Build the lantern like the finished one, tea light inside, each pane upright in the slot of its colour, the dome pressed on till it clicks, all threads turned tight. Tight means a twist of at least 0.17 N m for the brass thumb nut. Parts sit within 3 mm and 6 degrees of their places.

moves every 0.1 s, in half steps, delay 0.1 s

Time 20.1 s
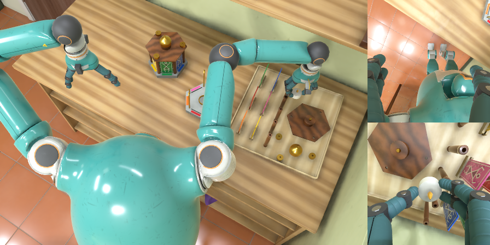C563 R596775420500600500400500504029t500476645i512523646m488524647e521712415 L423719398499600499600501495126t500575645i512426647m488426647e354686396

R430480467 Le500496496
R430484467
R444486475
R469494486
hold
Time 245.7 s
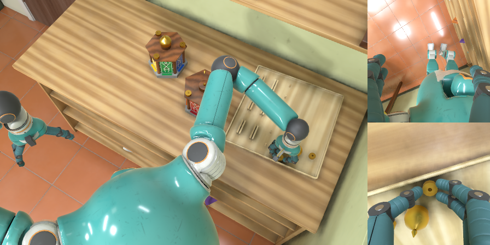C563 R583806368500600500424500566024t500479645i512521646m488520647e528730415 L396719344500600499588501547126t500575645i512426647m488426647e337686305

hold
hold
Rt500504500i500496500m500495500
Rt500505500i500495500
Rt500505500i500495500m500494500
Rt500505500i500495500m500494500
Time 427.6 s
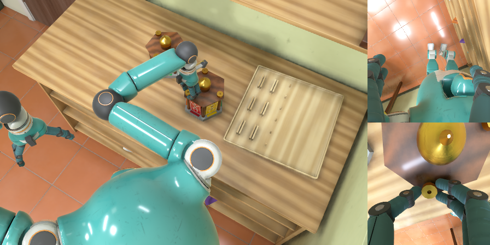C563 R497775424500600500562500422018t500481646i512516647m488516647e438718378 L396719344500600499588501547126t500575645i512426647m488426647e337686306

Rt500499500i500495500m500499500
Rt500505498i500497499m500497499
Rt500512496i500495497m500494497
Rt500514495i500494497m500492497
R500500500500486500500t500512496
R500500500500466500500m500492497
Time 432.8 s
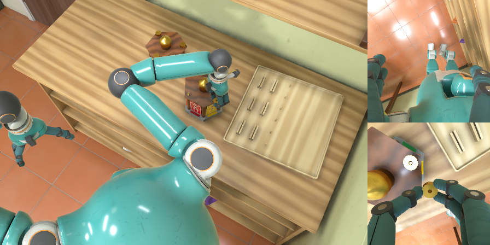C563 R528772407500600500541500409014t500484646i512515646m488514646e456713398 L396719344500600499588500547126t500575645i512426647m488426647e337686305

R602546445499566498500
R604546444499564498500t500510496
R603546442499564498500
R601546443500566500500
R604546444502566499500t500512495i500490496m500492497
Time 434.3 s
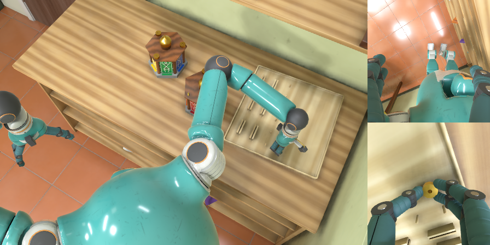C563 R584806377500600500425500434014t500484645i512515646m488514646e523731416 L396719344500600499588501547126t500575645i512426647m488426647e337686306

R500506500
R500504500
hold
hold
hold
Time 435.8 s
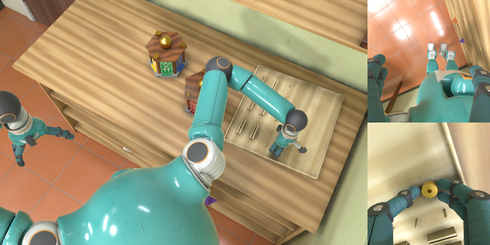C563 R584807377500600500425500434028t500477646i512522647m488522647e523732416 L396719344500600499588501547126t500575645i512426647m488426647e337686306

R500488500
R500466500
R492452507500508500500
R482448520500520500500
R461450541500536500500
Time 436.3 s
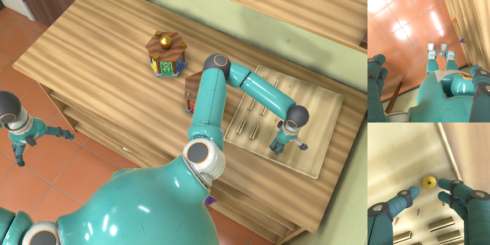C563 R583798379500600500421500439028t500477646i512522647m488522647e519728417 L396719344500600499588501547126t500575645i512426647m488426647e337686306

R438450564500550500500
R422448580500560500500
R417446588501566502500
R418446585501568502500
R418446585501568502500
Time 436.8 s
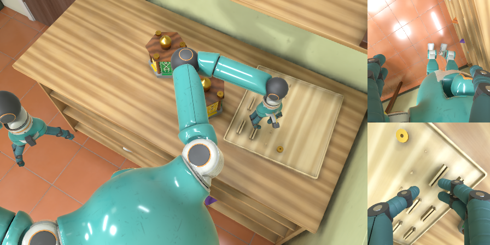C563 R560782401501600500400501496028t500477646i512522647m488522647e489719415 L396719344500600499588501547126t500575645i512426647m488426647e337686306

R417446588501566502500
R417446588501566502500
R417448588501568502500
R415448589501568502500
R419452584499566503500
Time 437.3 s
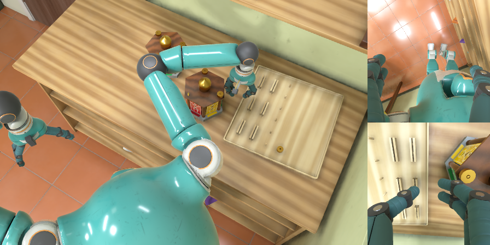C563 R540768423500600500413500549028t500477646i512522647m488522647e466715405 L396719344500600499588501547126t500575645i512426647m488426647e337686306

R422456580501564502500
R425470578500560500500
R426492575500556500500
R434512569501550502500
R444522558501544502500
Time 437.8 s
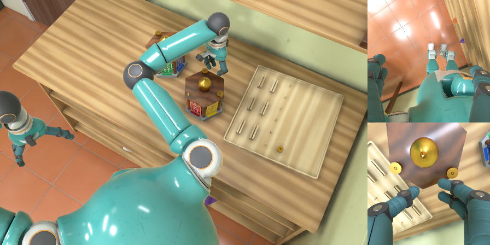C563 R519763443501600499450501587028t500477646i512522647m488522647e459717401 L396719344500600499588501547126t500575645i512426647m488426647e337686306

R463526540501534502500
R483530519501520502500
R494526506
R498514501502502499500
R500504500
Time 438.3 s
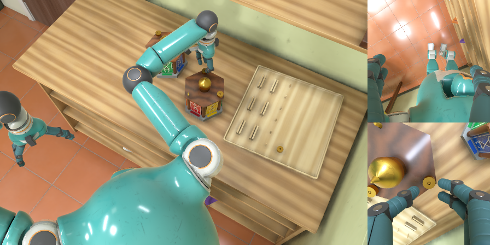C563 R514769449500600500465500594028t500477646i512522647m488522647e458721400 L396719344500600499588501547126t500575645i512426647m488426647e337686306

hold
hold
R500506500
R499514498
R499524498
R499528498
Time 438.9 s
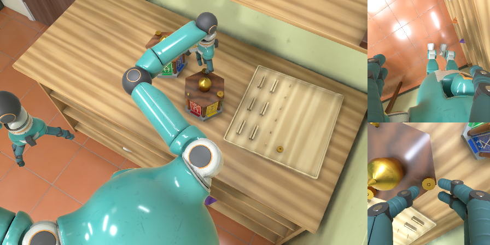C563 R514771449500600500465500594028t500477646i512522647m488522647e457723400 L396719344500600499588501547126t500575645i512426647m488426647e337686306

R502526499
R500518500
R500508500
R500502500
hold
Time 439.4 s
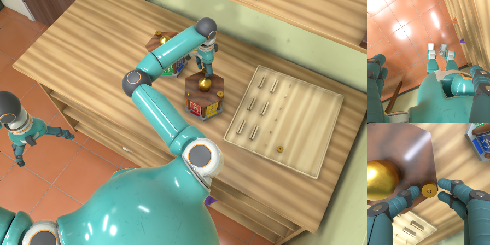C563 R514776449500600500465500594028t500477646i512522647m488522647e457726400 L396719344500600499588501547126t500575645i512426647m488426647e337686306

hold
Rt500506500i500495500m500495500
hold
Rt500506500i500495500m500495500
Rt500502500i500498500m500498500
Rt500506498i500496499m500496499
Rt500514494i500491496m500491496
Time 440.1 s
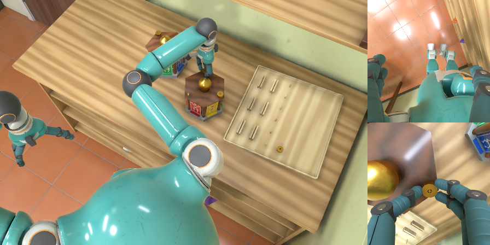C563 R514776448500600500465500594014t500484645i512515646m488515646e457726400 L396719344500600499588501547126t500575645i512426647m488426647e337686306

Rt500521490i500486494m500485494
Rt500521490i500486494m500486494
R498500501501498502500t500521490i500486495m500486495
R498500501501494502500
R498500501500490500500
R498502501500488500500
R498502501500486500500
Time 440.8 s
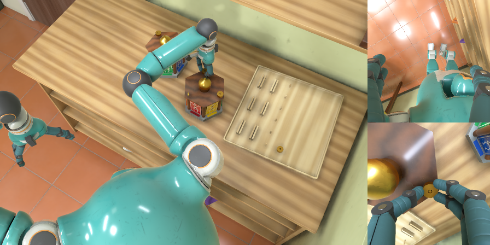C563 R514776448500600500461500592013t500485645i512515646m488514646e457726400 L396719344500600499588501547126t500575645i512426647m488426647e337686306

R498502501500482500500
R498502501500480500500
R498502501500478500500
R498502501500474500500
R498502501498472501500
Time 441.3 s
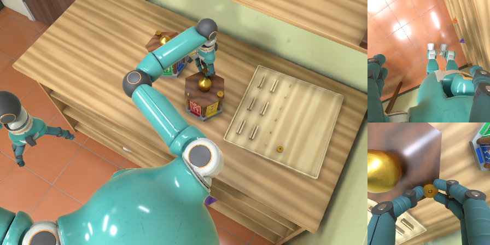C563 R514776448500600501444500583013t500485645i512515646m488514646e457726400 L396719344500600499588501547126t500575645i512426647m488426647e337686306

R498502501498468501500
R498502501500464500500
R498502501500460500500
R500502500500456500500
R500502500500450500500e500492500
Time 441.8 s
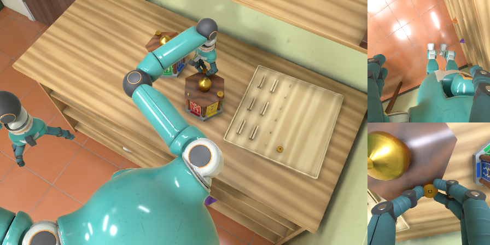C563 R514776449500600500420500560013t500485645i512515646m488514646e457726400 L396719344500600499588501547126t500575645i512426647m488426647e337686306

R500502500500446500500
R500502500500440500500
R500502500500432500500
R500500500500424500500
R500500500499416498500
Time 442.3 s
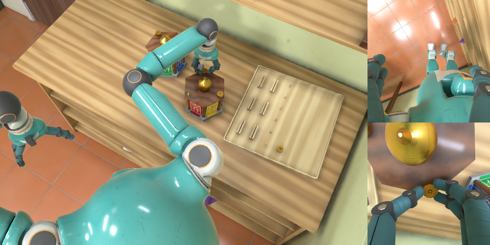C563 R514776449500600501400500505013t500485645i512515646m488515646e457725400 L396719344500600499588501547126t500575645i512426647m488426647e337686306

R500502500499412498500
R500502500500412500500
R500500500500432500500
R500502500500466500500
R500502500500490500500
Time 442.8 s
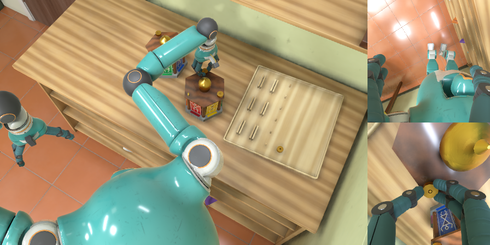C563 R514776449500600500417500445012t500485645i512515646m488515646e458725400 L396719344500600499588501547126t500575645i512426647m488426647e337686306

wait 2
Rt500510496i500493498m500493498
Rt500499500i500499500m500499500
Rt500498500i500501500m500501500
Rt500498500i500503500m500503500
R502502499t500498500i500504500m500504500
hold
Ri500501500
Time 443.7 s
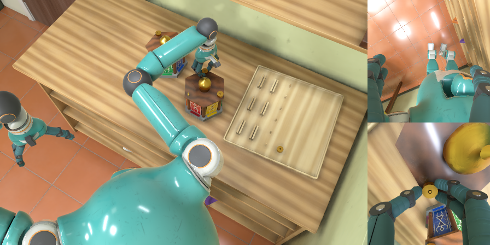C563 R514776449500600500417500444020t500481645i512518646m488518646e458725400 L396719344500600499588501547126t500575645i512426647m488426647e337686306

hold
R500496500
R500492500
R500486500498500501500
R501478502496500505500
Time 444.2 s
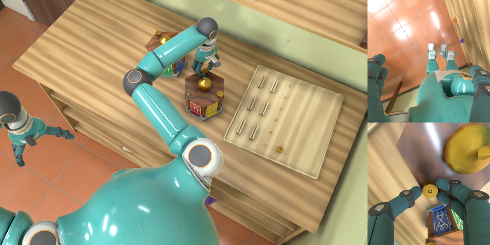C563 R514774449499600499417499444021t500481645i512519646m488519646e458724400 L396719344500600499588501547126t500575645i512426647m488426647e337686306

R501480502495500507500t500499500
Rt500498500i500501500
R500498500m500501500
hold
Ri500501500
Rt500505500i500496500m500496500
hold
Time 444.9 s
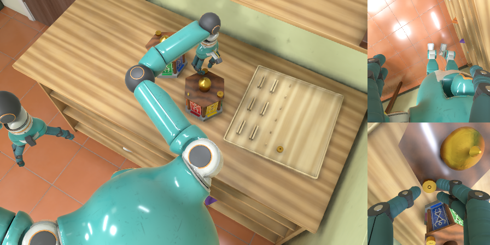C563 R514772449496600498418496444024t500479645i512520646m488520646e460722402 L396719344500600499588501547126t500575645i512426647m488426647e337686306

hold
Rt500505500i500496500m500496500
Rt500505500i500496500m500496500
Rm500496500
Rt500502500i500499500m500499500
